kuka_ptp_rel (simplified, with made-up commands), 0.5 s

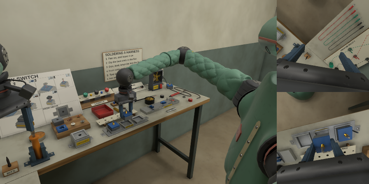R joints 108 54 -105 121 98 -84 100, 658 -222 74, 0 0 -100, 58 82 0, 47. L joints 118 53 -101 101 108 -98 48, 754 313 262, 0 0 -100, 0 100 0, 110. Torso joints 507. Base. Camera 324 563 535, 30 -88 -37, -95 -31 -1

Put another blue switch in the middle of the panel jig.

R: PTP_REL {A1 -1.98, A2 -0.30, A3 -1.94, A4 0.12, A5 -2.77, A6 2.58, A7 0.44}
R: GRIP(37.0)
